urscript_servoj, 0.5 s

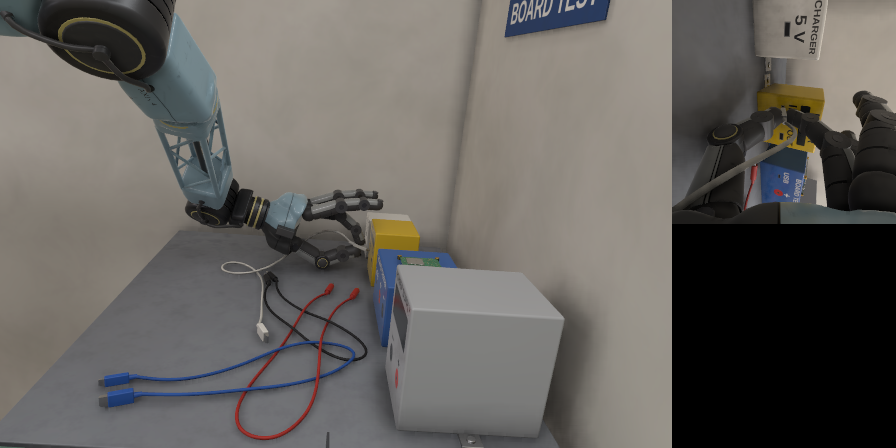R joints 22 96 52 81 12 -80 -51, 977 7 57, 84 -46 -28, 23 -15 96, 0, tips 0 -13 176, 30 95 176, 0 11 178, -30 95 176. Torso joints 681. Camera 413 -744 378, 55 79 -29, 83 -55 7
servoj([0.3890, 1.6743, 0.8989, 1.4095, 0.2111, -1.3890, -0.8952])
rq_move(254)
set_thumb([0.000, -0.013, 0.176])
set_index([0.030, 0.095, 0.176])
set_middle([0.000, 0.011, 0.178])
set_ring([-0.030, 0.095, 0.176])
set_torso([0.681])

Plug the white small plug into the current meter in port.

servoj([0.3870, 1.6750, 0.8983, 1.3976, 0.2125, -1.3791, -0.8965])
rq_move(255)
set_thumb([0.000, 0.013, 0.162])
set_middle([0.000, -0.028, 0.154])
